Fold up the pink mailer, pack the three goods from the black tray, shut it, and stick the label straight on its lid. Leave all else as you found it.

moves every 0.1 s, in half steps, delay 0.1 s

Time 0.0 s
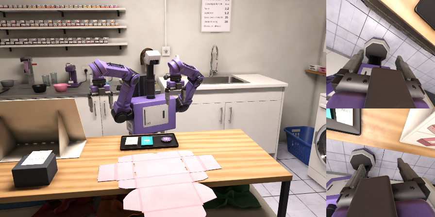C517 R418596570500600500411500455094e449565644 L518599611500600500411500455094e556573679

hold
R500498500 L500498500
R500490500e500490500 L500490500e500490500
R500480500e500480500 L500480500e500480500
R500466500e500466500 L500466500e502466501
R499456502e500456500 L500456500e500456500
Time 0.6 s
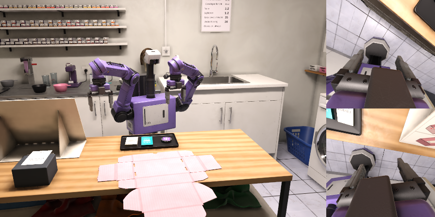C517 R418594570500600500411500455094e449564644 L518597610500600500411500455094e555572679

R500444500e497448501 L500444500e497448501
R500434500e494444499 L500434500e493442500
R500434500e494442499 L500434500e493442500
R500440500e497444501 L500440500e497444501
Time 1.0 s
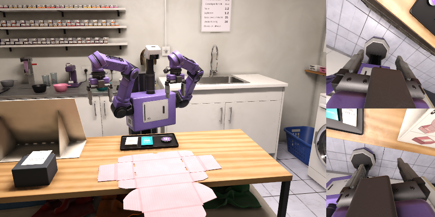C517 R418585570500600500411500455094e449556644 L518588610500600500411500455094e555564679

R500446500e500446500 L499446502e500446500
R500446500e500446500 L500446500e500446500
R500444500e500446500 L500444500e500446500
R500446500e502446501 L500446500e500446500
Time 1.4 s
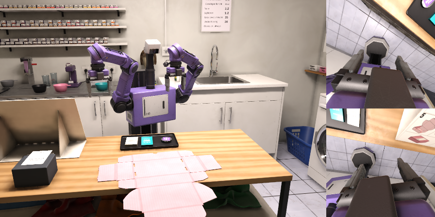C517 R418575570500600500411500455094e448547644 L518578610500600500411500455094e554555680

R500444500e500446500 L499444502e500446500
R502446501e502446501 L500448500e502446501
R502444501e500444500 L502444501e500444500
R502446501e502444501 L500446500e502444501
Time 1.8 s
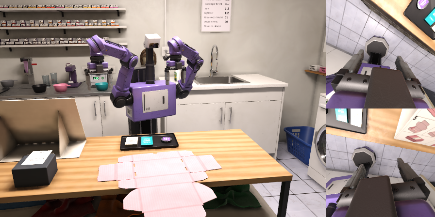C517 R418566570500600500411500455094e448538644 L517569611500600500411500455094e554546679

R500446500e500444500 L500444500e500444500
R500444500e500444500 L500444500e500444500
R500444500e500444500 L500444500e500444500
R500444500e500444500 L500444500e500444500
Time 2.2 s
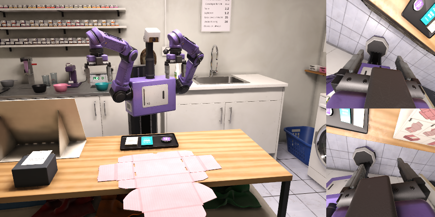C517 R418557570500600500411500455094e448529644 L518560611500600500411500455094e554537679

R499446502e500444500 L500446500e502444501
R499444502e500444500 L500444500e500444500
R500444500e500444500 L500446500e502444501
R500444500e500444500 L500444500e500444500
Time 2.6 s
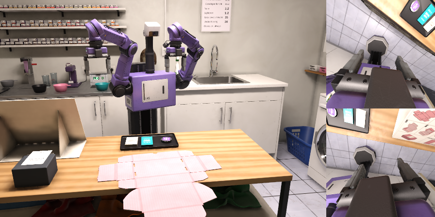C517 R418548570500600500411500455094e448520644 L518551610500600500411500455094e554528680

R500444500e500444500 L500444500e500444500
R500446500e500444500 L500444500e502444501
R500450500e504446500 L499450502e504446500
R500458500e509448501 L499458502e510450499
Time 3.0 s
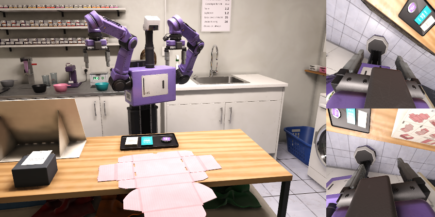C517 R418539570500600500411500455094e448510644 L517542610500600500411500455094e554518680

R500470500e507462500 L502472501e510464499
R500482500 L503484499
hold
L500496500
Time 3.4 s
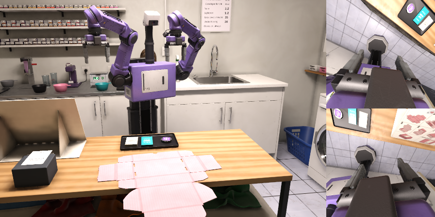C517 R418534570500600500411500455094e449503644 L518537611500600500411500455094e556511679

hold
hold
hold
hold
B500500506
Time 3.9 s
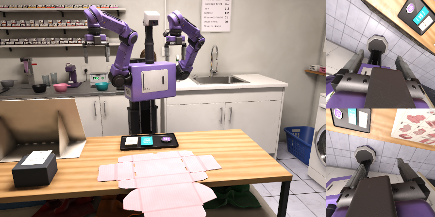C517 R418534570500600500411500455094e449503644 L518537611500600500411500455094e556511679

B500500520
R502500501 B500500538
R506498501 L505500503 B500500554
B500500565
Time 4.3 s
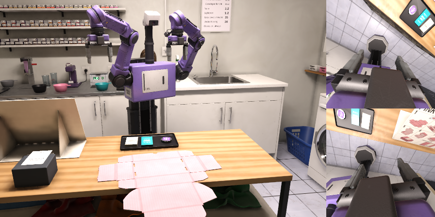C517 R424534567500600500413500451094e452503643 L522537613500600500413500451094e557511684

R506498501 B500500572
B500500574
R500500500 B500500571
B500500564
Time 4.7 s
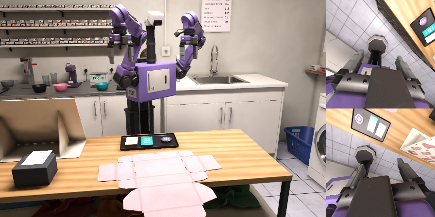C517 R453534561500600500424500435094e465503640 L540537625500600500424500435094e560511701

B500500554
B500500539
R496500500 B500500522
L497498498 B503500507
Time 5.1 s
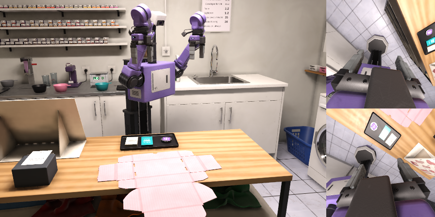C517 R477534560500600500436500424094e476503640 L552537636500600500436500423094e560511715

R492500498 B511500500
L498500496 B524500499
B538500499
B549500500
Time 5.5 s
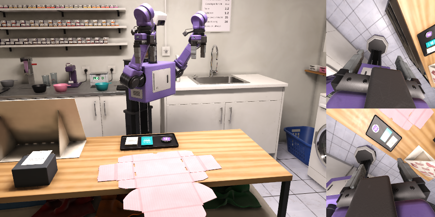C517 R479534558501600500437500423094e479503637 L554536635501600500437500423094e563511713

B558500501
L505502496 B564500501
B568500501
B568500501
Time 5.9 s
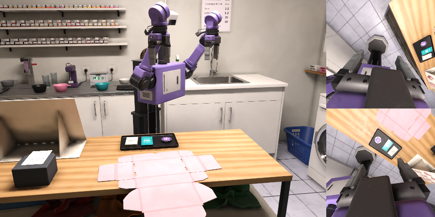C517 R499534543500600500437500423094e497503623 L573537620500600500437500423094e580511699

B566500501
B562500501
B554500501
B544500501
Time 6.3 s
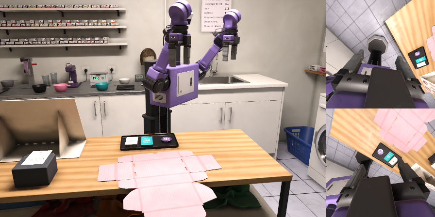C517 R520534525500600500437500422094e518503606 L594537603500600500437500422094e601511682

B532500501
B520500500
B507500498
B500500492
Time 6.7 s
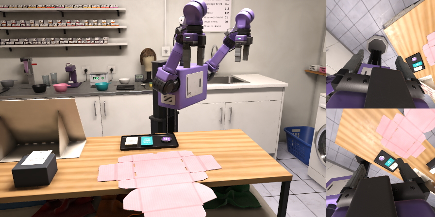C517 R532534516500600500437500422094e529503597 L606537594500600500437500422094e612511673

B499500481
B500500468
R499502497 L500500496 B500500456
L500502493 B500500447
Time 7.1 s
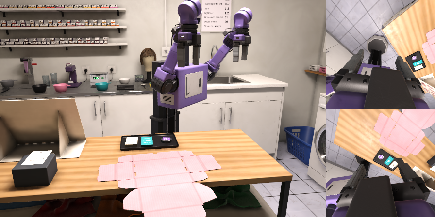C517 R524534517500600500433500425094e526503597 L602537592500600500433500425094e612511669

R496500500 B500500438
B500500430
B500500424
R497500501 B500500420
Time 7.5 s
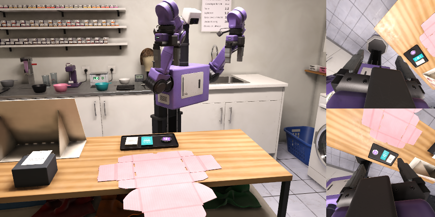C517 R500534519500600500422500438094e515503598 L589537579500600500422500437094e612511654

B500500417
L501500498 B500500415
B500500415
B500500418
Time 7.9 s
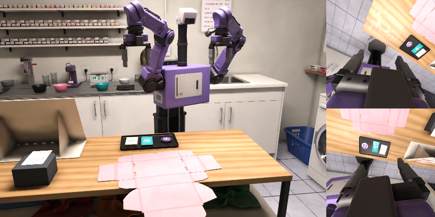C517 R467534528500600500410500457094e500503602 L567537566500600500410500457094e607511634

B500500422
B500500428
B500500434
B500500443
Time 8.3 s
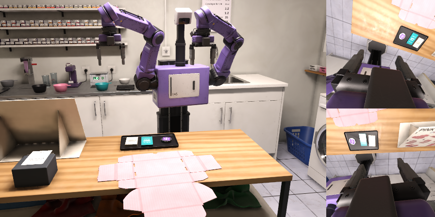C517 R438534545500600500402500478094e487503609 L544537559500600500402500478094e599511616

B500500453
B500500464
R503498499 B500500475
R504498498 L504500500 B500500487
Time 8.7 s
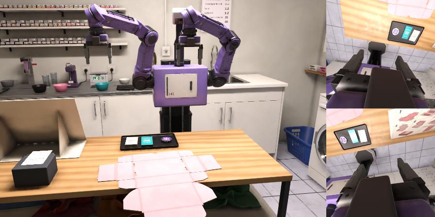C517 R422534558500600500400500492094e480503615 L530537557500600500400500492094e591511606

R505500496
R504500498 L504500500
hold
hold
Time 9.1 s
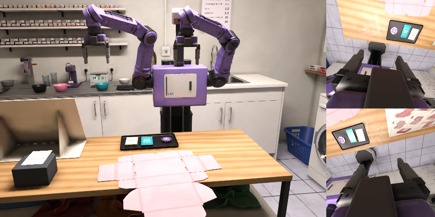C517 R420534560500600500400500495094e478503615 L528537557500600500400500495094e590511605

hold
hold
L502500497
L502504488497500501500
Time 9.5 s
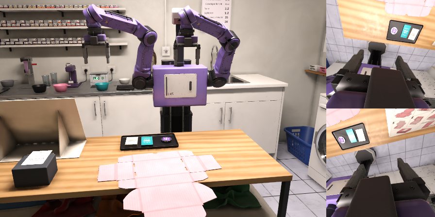C517 R420534560500600500400500495094e478503615 L528537557500600500400500495094e590511605

L505508475493502500500
L507512460488502500500
L511514444483502502500
L516518428478502501500
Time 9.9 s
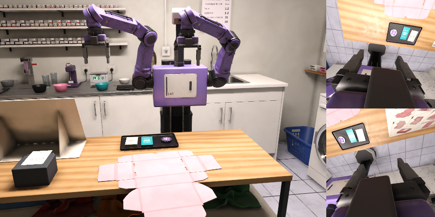C517 R420534560500600500400500494094e479503615 L528538554500600497400500495094e591512604

L519522414476504502500e511514485
L522526402471506502500e512516484
L524528389467506502500e514518480
L527530377461506503500e518522476
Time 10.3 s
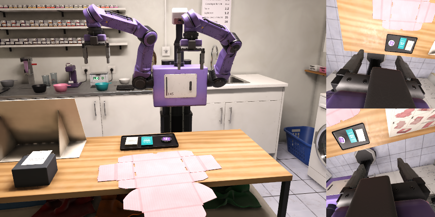C517 R420534560500600500400500495094e479503615 L531541541499599484400498497094e592514602

L528530366459508504500e519526474
L530530358454508504500e520530472
L531530354452510503500e521534471
L533528350448510502500e524536470
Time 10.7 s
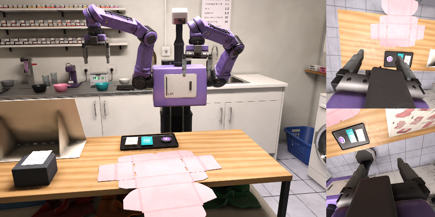C517 R420534560500600500400500495094e478503615 L536546520496593463400497502094e595519597

L532526348445512503500e524540470
L532522348441512503500e526542471
L528514350436512503500
L522498356429512503500
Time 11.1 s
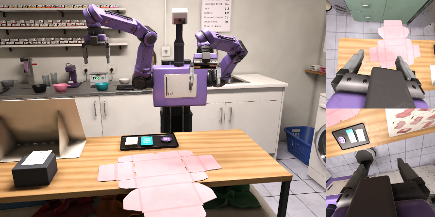C517 R420534560500600500400500495094e479503615 L541551495492578438400497509094e598525592

L508480366422514504500
L486456384417518508500
L456438412417526512500
L427430447422534515500
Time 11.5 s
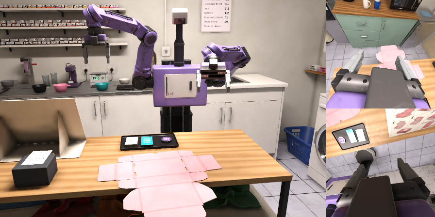C517 R420534560500600500400500495094e479503615 L544549472486547413401501516094e601532588

L400436482434544515500e496540479
L383450511446552513500e493538480
L374472534459558507500e491534483
L372500551472562500500e491534483
